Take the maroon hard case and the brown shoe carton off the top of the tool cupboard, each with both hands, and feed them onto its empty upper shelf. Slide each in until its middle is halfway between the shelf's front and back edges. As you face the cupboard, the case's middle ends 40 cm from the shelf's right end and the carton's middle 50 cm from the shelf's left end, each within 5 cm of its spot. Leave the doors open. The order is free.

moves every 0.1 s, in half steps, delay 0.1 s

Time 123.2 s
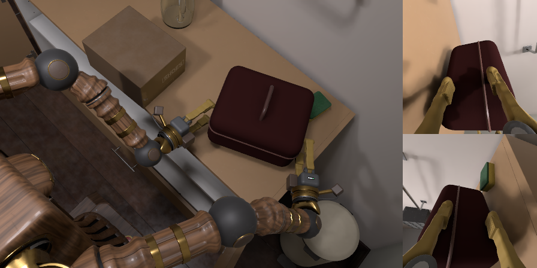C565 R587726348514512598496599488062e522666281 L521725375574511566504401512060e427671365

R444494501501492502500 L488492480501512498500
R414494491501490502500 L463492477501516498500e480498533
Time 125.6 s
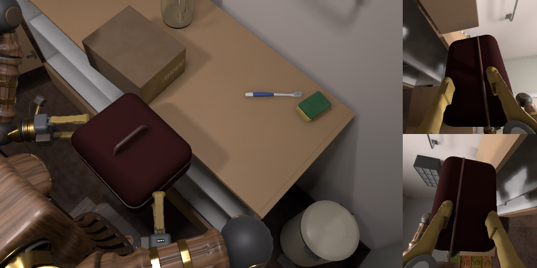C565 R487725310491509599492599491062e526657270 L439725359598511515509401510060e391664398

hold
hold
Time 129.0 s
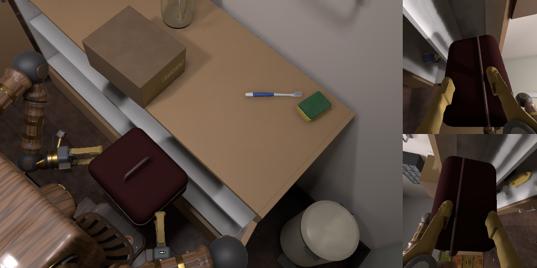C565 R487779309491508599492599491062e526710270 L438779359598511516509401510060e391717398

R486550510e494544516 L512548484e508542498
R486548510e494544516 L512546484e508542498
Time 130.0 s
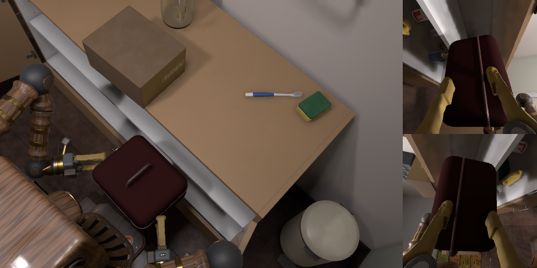C565 R487793309491508599492599491062e526725270 L438793359598510516509401509060e391732399

R491498519 L518496491
R500498531 L527496501
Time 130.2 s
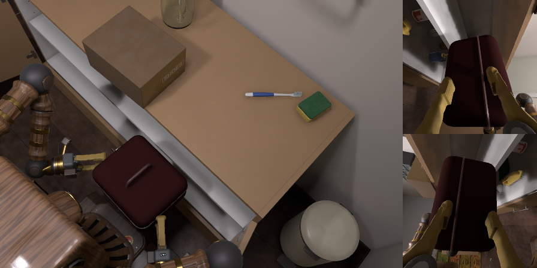C565 R487793309491508599492599491062e526725270 L438793359598511516509401509060e391732399

R517498555500502500500 L546496523501502498500
R534498578500508500500 L560496545501498498500
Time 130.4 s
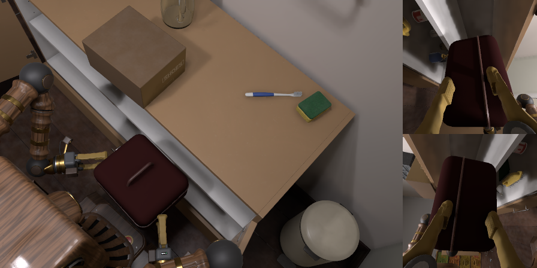C565 R489794312491508599492599491062e526723271 L441794362598511516509401510060e391730399

R544500598499514498500 L573498567502494499500
R549502609499520498500 L578500578502492499500
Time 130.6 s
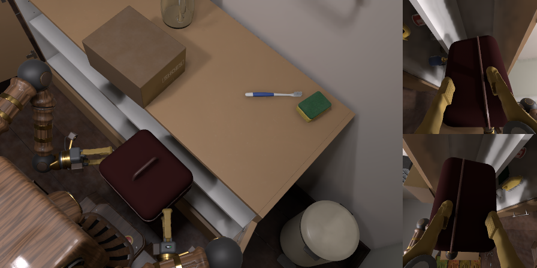C565 R493794317495509599492599491062e525722271 L444794367598511518509401509060e390728399

R551502617499524498500 L581502583502490499500e501468498
R552504618497526497500 L582504585502488499500
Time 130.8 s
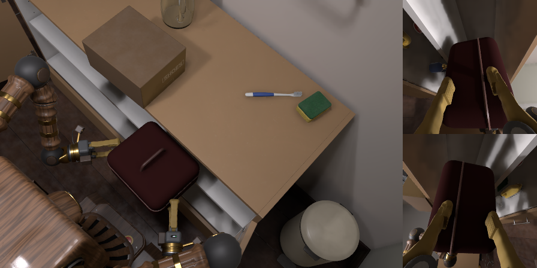C565 R498795325502509600492599491062e524720274 L450795375597511522509401509060e390724399

R550502621497526497500 L582504585502488499500
R548502620498526499500 L582502585502488499500
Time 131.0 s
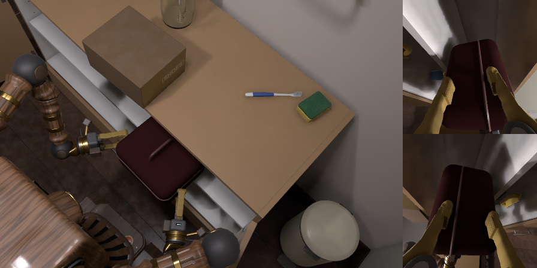C565 R506796337513510599492599491062e523719278 L457796387595511528509401510060e389721399

R548504620499526498500 L583502583502490499500
R546504620499524498500e474514557 L583504581502490499500e530512488
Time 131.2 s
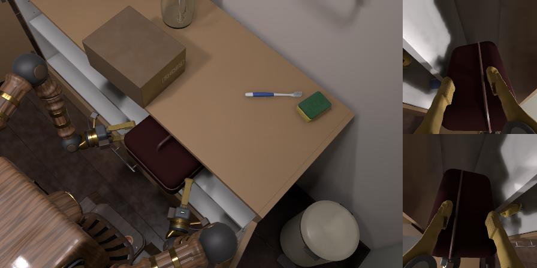C565 R510797343520511597492599491062e522719279 L461797394594512532509401510060e389721399

R543504617499522498500e472518557 L582504577502490499500e532518487
R538504608499520498500e473522553 L577504568502492499500e528528490
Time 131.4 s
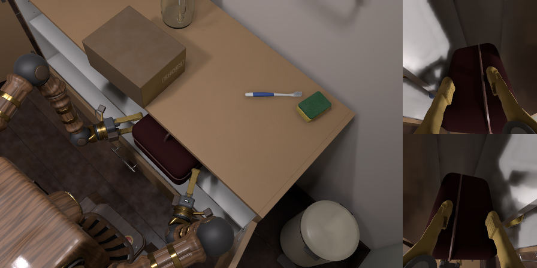C565 R516798352529511595492599491062e520720283 L467798403592512536509401509060e391720398

R528508592500514500500 L568506550502496499500e532532487
R519510576500506500500 L561510533502500499500
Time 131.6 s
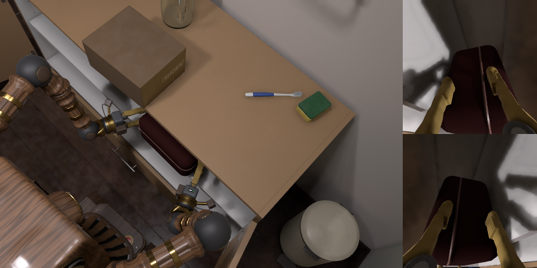C565 R521799360536511593492599491062e519721286 L472799411591512541509401509060e392721398

R516510566500500500500 L558510521
R518506564 L561508516
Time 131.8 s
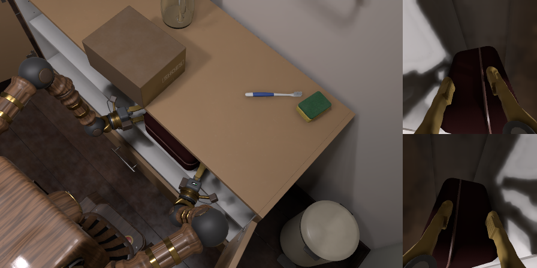C565 R525800365539512591492599491062e518722289 L476800416590512542509401509060e393723397

R521502569 L566504519
R527502574 L573504525499506498503
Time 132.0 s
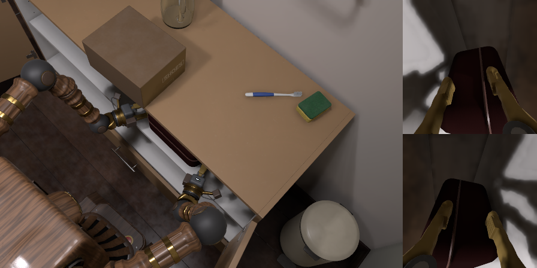C565 R528800369540511591492599491062e517723290 L479800420590512543509401509060e395724396

R530502579 L578504528499506498503
R531502581e480540533 L580506527
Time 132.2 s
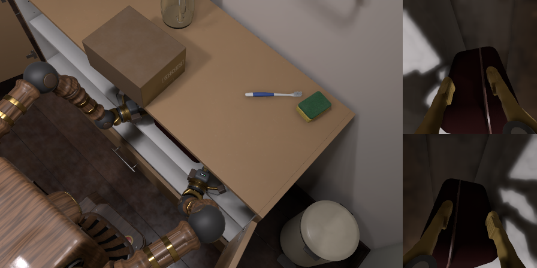C565 R533801373540512591491599491062e516724292 L484800424590512543509401509061e396726396

R528502579 L580506526
R523502577 L574504521
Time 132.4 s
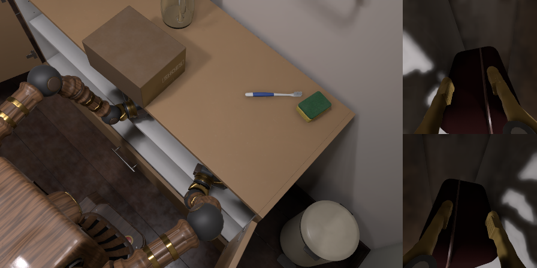C565 R538801378540512591491599491062e515725293 L488801429590512543509401509063e399728394

R512500565 L565502509
R500500552 L550502494
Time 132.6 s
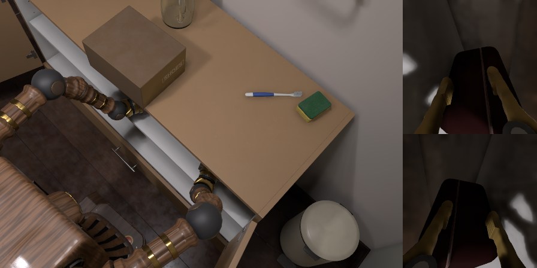C565 R543801384540512591491599491062e514728295 L494801435590512543509401509063e401732393

L538502481
L530502473
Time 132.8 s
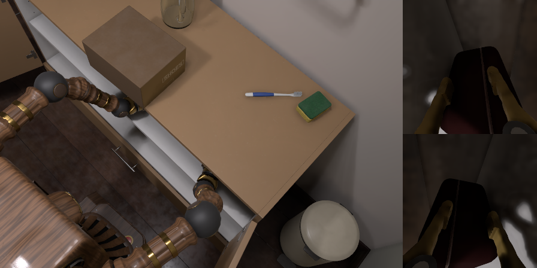C565 R545801385540512591491599491062e514728295 L495801436590512543509401509063e402733392

hold
hold
hold
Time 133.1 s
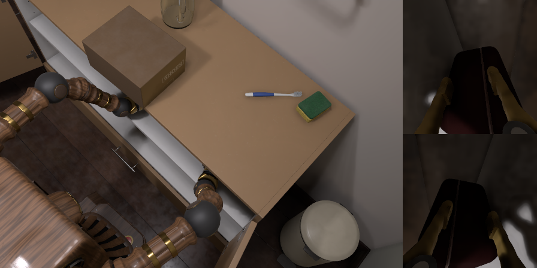C565 R545801386540512591491599491062e514728296 L496801437589512543509401509063e402733392

R490500509502496499503 L507500488499504498500
R504498493500500500507 L491498505500502500506e498528499
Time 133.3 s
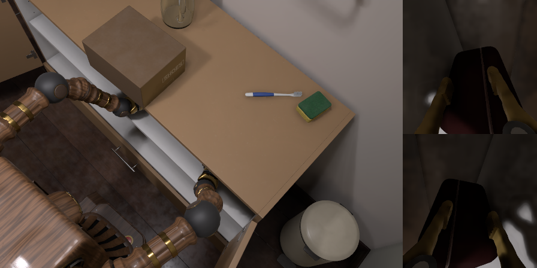C565 R545801386540512591491599491062e514728296 L496801437589512543509401509063e402733392

R506494478 L474492511500500500500e490520507
R499490461 L456484514502500499506e477506515
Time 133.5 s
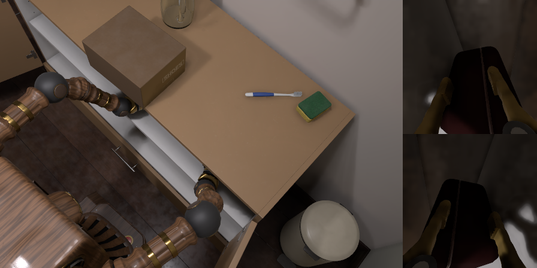C565 R545801386540512591491599490069e514728295 L495801437590512542509401509069e402733392

R471470442504502501500 L433466504e463482525
R438456428e517464470 L413454493503502497500
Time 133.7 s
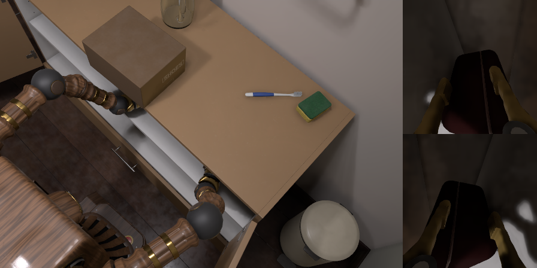C565 R545800382540512591491599490069e515727294 L491800439590512543509401509070e400732394

R408448424507502502500e513462473 L395446481503502495500
R390446425505502503500e507460479 L383444474503504495500
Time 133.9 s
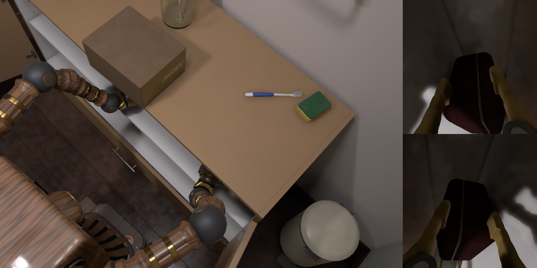C565 R539796376541512591490599492069e516722291 L484796438590511543508401508070e394727397

R375444437505502503500e498466494 L377446470
R367444446505502503500 L373448469
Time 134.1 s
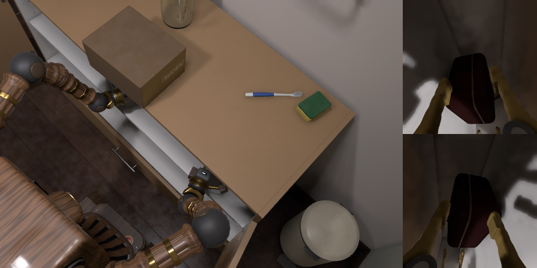C565 R527791368542511590489599494069e517716287 L471790435590509542507400507070e383718401

R362442459502504501500 L371450467501502498500
R362442468502506501500 L366450467
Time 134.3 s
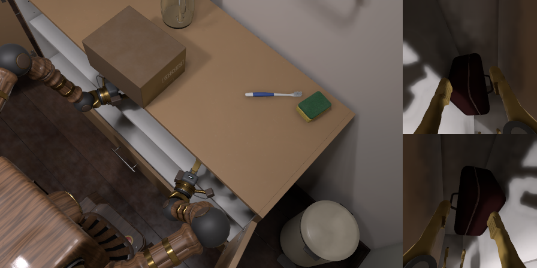C565 R518787365542510590488599495069e517714287 L462787433590509542507400507070e379715402

R364438480501510502500 L362452466501502498500
R370436486499512502500e460494551 L360448466499502496497
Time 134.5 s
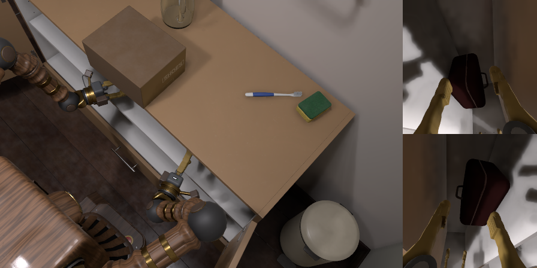C565 R506782362544510589487599495069e515711290 L451783430591509541506400507070e371709402

R376430495497514503500 L360444468
R387422503497516503497 L363436472
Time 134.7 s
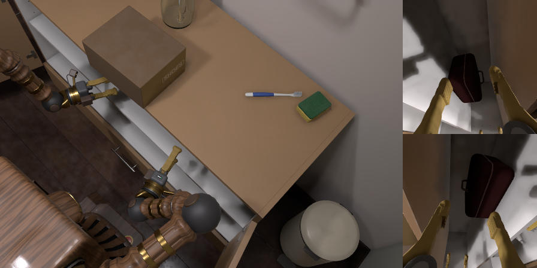C565 R495776361547511587486599495069e511710295 L439778428591508541506400507067e361704402

R396408508497514503500 L374424479498500499500
R406396514496510501500e457454524 L389410489
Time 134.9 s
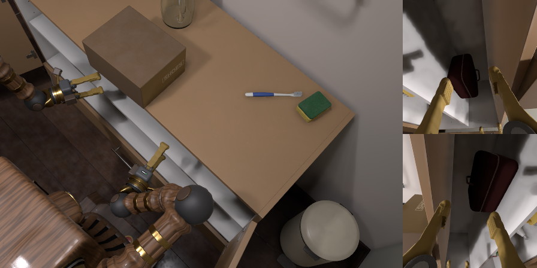C565 R486769362552513585485599494066e507708299 L427773425591508541505400507067e350699400

R423384521498502501500e471438500 L418392504
R442376531499492498500e486426473 L447378519498500501500
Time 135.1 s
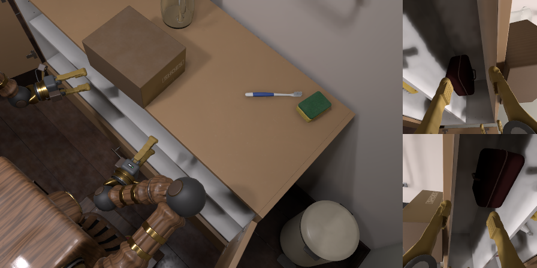C565 R478760363554514583484598493066e502704303 L418765425591508541505400508067e341692395

R472376547501480496500e510420439 L481370530499500502500
R503384562501470496500e534432412 L504368536
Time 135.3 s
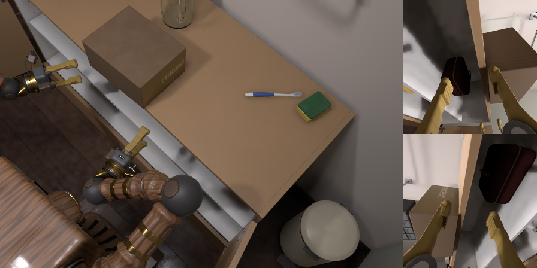C565 R473749366552515584485599492066e499697302 L414755427591509541505401509067e336682388

R534402576502462493500e551458401 L518378536501500504500
R552422583502460493500e557484407 L524394535
